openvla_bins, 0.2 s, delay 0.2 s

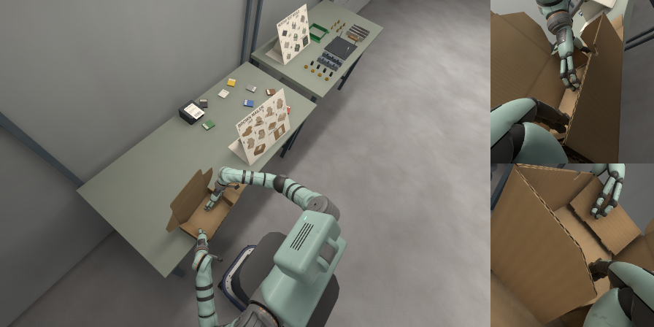R -168 211 1318, -15 46 87, -58 67 -46, 81, tips 12 -30 90, 17 109 91, 3 111 90. L -207 385 1171, -13 36 92, 19 92 -33, 80, tips 12 7 104, 18 -86 105, 2 -86 105. Base. Camera 2045, 11 -48 -87

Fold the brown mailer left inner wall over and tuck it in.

128 128 128 128 128 128 255 128 128 128 128 128 128 128 128 128 121 126 129 119 141 150 247 128 128 128 128 128 128 129 128 128 128 128 128
